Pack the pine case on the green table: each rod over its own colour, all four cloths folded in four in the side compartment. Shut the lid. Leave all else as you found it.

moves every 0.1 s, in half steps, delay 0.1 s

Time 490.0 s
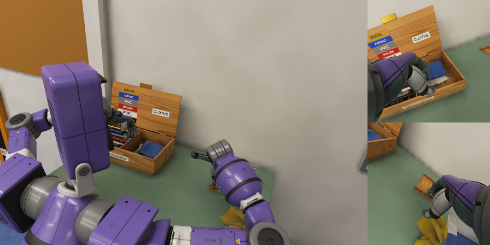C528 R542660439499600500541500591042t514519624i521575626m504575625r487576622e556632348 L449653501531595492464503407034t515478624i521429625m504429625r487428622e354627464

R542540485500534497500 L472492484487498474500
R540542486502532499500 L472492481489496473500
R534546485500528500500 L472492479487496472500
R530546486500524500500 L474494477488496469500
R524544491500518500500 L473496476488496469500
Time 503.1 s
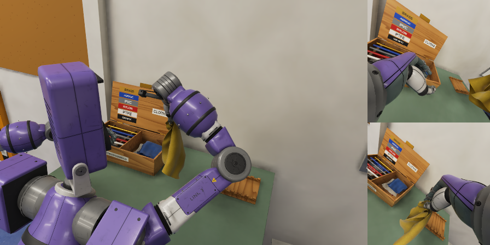C528 R495609461503599514524486596000t515539625i521552626m504550626r487548622e538606392 L431647484588543479476500403034t515478624i521429625m504429625r487428622e319636432

B493520500
B492523500
L499500498 B491526500
B490529500
B489531500
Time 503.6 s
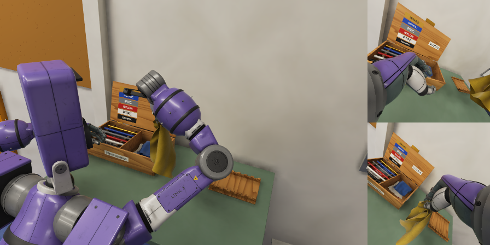C528 R482609462503599514524486596000t515539625i521552626m504550626r487548622e526606393 L418648485588543479476500403034t515478624i521429625m504429625r487428622e307636433

B488533501
B487535501
B487537500
B487538500
B487538500
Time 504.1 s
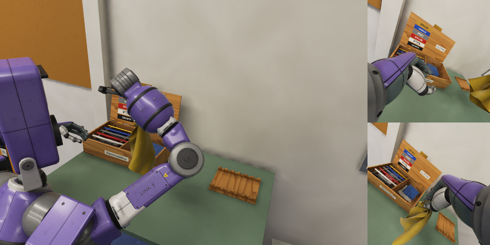C528 R462608464504599514524486596000t515539625i521552626m504550626r487548622e507606395 L398648487588543479476500403034t515478624i521429625m504429625r487428622e288636434

B486540500
B486539500
B486538500
B487537500
B487536500
